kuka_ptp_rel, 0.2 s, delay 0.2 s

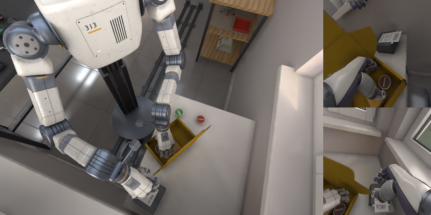R joints 27 24 -20 107 35 -80 32, 576 -136 259, -3 35 -94, 100 8 0, 26, tips 15 26 124, 21 67 125, 4 68 125, -13 68 122, -28 70 109. L joints 16 11 -48 98 4 -65 37, 477 -30 84, -3 -13 -99, -96 29 -1, 73, tips 15 -3 124, 21 -91 126, 4 -91 126, -13 -91 122, -27 -92 108. Torso joints 875. Base. Camera 609 -113 923, -33 23 -91, 57 82 0

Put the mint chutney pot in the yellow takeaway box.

R: PTP_REL {A1 -0.04, A2 -0.02, A3 -0.03, A4 -0.11, A5 -0.04, A6 0.12, A7 -0.05}
R: GRIP(25.7)
L: PTP_REL {A1 -4.34, A2 3.03, A3 0.00, A4 7.96, A5 -7.53, A6 -6.71, A7 4.92}
L: GRIP(73.7)
